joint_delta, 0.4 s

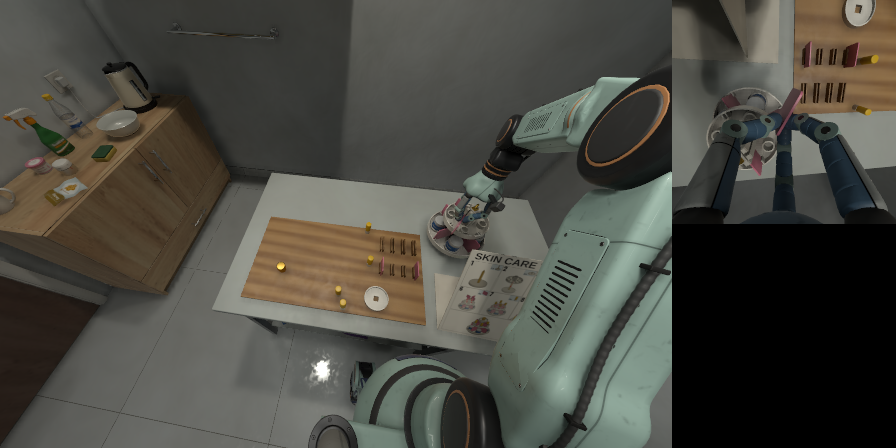R joints 13 34 91 5 64 -76, 482 -100 1011, -20 10 -97, 50 86 -1, 1, tips 0 -11 147, 6 4 147, -6 4 146. Torso joints 319. Base. Camera 39 220 1559, 55 8 -83, 14 -99 0

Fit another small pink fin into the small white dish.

R585605271519623601499t500507497i491494495m508495495 B500500500
